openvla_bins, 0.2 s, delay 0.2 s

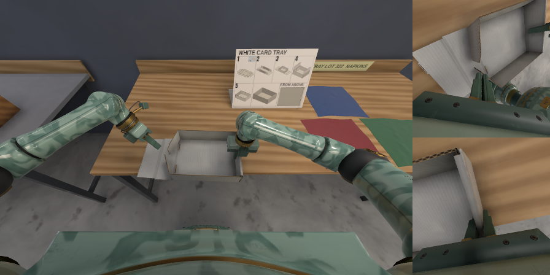R 136 81 600, -1 58 81, 100 3 -1, 10. L -196 32 544, 48 61 64, 67 22 -71, 2. Base. Head 0 54. Camera 571, 0 -58 -81

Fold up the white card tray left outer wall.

128 128 128 128 128 128 21 112 136 123 120 123 104 0 128 128 128 128 128
